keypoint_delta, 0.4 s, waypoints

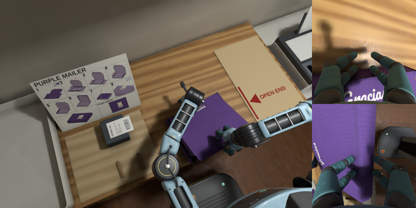R 295 897 189, -5 99 11, 47 12 -88, 41, tips 19 -29 131, 19 28 130, -19 28 131, -19 -28 130. L 167 989 421, 6 94 33, 86 -21 46, 30, tips 19 23 131, 19 -23 131, -19 -23 131, -19 23 131. Base. Camera 1030, 0 93 38, 100 0 0

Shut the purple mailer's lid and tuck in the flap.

R505513490480480535483503531t500500501i500500500m500500500r500499501 L500500500504499502496501498t500500500i500499500m500500500r500500500 B500500500
